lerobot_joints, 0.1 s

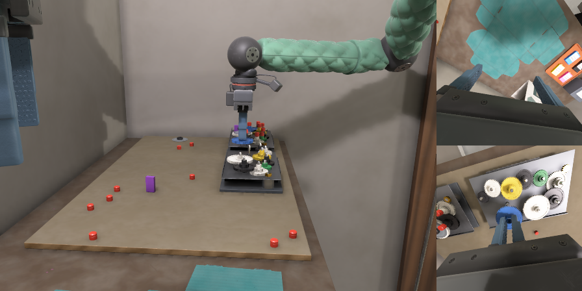R joints -52 42 40 131 55 -92 29, 289 -617 916, 1 0 -100, 42 91 0, 12. L joints 79 28 -85 102 80 -92 74, 739 -12 1094, 0 0 -100, 0 100 0, 110. Torso joints 835. Base. Camera 694 296 1153, -33 -91 -26, -94 34 0
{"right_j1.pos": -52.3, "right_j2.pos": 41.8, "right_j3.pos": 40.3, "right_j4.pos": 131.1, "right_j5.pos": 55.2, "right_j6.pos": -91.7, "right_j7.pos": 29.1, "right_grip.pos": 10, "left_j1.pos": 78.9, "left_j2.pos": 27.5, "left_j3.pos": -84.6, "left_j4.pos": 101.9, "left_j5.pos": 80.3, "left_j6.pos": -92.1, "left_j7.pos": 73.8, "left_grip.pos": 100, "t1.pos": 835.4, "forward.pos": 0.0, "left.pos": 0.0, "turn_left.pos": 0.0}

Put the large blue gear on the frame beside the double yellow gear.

{"right_j1.pos": -53.8, "right_j2.pos": 40.4, "right_j3.pos": 40.8, "right_j4.pos": 132.3, "right_j5.pos": 54.7, "right_j6.pos": -91.5, "right_j7.pos": 28.7, "right_grip.pos": 0, "left_j1.pos": 78.9, "left_j2.pos": 27.5, "left_j3.pos": -84.6, "left_j4.pos": 101.9, "left_j5.pos": 80.2, "left_j6.pos": -92.1, "left_j7.pos": 73.8, "left_grip.pos": 100, "t1.pos": 835.4, "forward.pos": -0.1, "left.pos": 0.0, "turn_left.pos": 0.0}
